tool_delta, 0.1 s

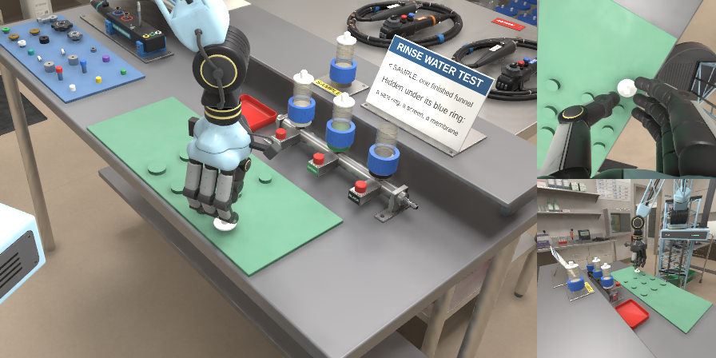R -53 708 866, 1 100 0, -47 1 -88, 21, tips 0 -23 176, 30 21 178, 0 21 178, -30 21 178. Camera 1626, 2 60 80, 100 -4 0

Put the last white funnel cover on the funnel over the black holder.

R500500509500499500501t500500500i500501500m500501500r500501500
